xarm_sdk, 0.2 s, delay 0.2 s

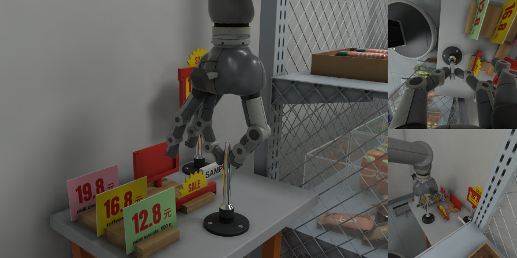R 498 -63 132, 0 0 -100, 100 -1 0, 7, tips 0 -17 175, 30 94 176, 0 14 178, -30 97 176. Base. Camera 166 504 363, 55 -78 -28, -82 -58 0
arm.set_servo_cartesian([498.2, -63.1, 132.2, 179.8, 0.0, 89.5])
arm.set_gripper_position(41)
arm.move_thumb(0.0, -16.6, 175.0)
arm.move_index(30.3, 94.2, 176.2)
arm.move_middle(0.0, 14.0, 177.7)
arm.move_ring(-30.3, 96.8, 175.7)
base.move(0.0, 0.0, 0.0)

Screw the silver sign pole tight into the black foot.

arm.set_servo_cartesian([498.9, -62.6, 132.1, 179.8, 0.0, 44.7])
arm.set_gripper_position(0)
arm.move_thumb(0.0, 2.5, 165.6)
arm.move_index(30.3, 94.3, 176.1)
arm.move_middle(0.0, -17.3, 161.2)
arm.move_ring(-30.3, 95.5, 176.4)
